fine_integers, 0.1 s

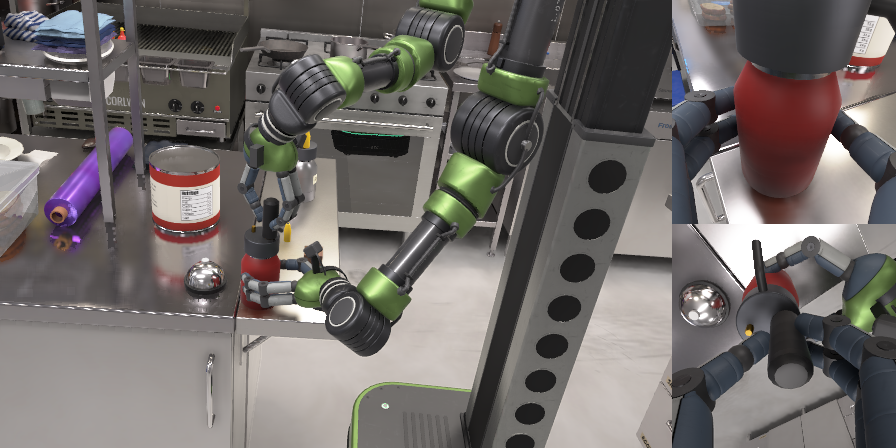R 442 222 173, -3 2 -100, -90 43 3, 16, tips 0 -16 144, 12 16 146, -12 17 146. L 450 221 57, 88 -44 -17, -45 -89 0, 57, tips 0 38 145, 12 -36 146, -12 -36 146. Base. Camera 330 1110 652, 0 -88 -48, -99 -5 9
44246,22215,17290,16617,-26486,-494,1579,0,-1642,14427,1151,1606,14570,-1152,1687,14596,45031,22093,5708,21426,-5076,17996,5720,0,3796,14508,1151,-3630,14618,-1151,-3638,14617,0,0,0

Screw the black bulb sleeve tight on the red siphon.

44258,22146,17300,8037,-30307,-394,79,0,-155,13832,1152,518,14172,-1152,397,14099,45017,22067,5734,21419,-5058,17977,4217,0,1157,13897,1151,-1490,14175,-1152,-1485,14169,-7,8,3
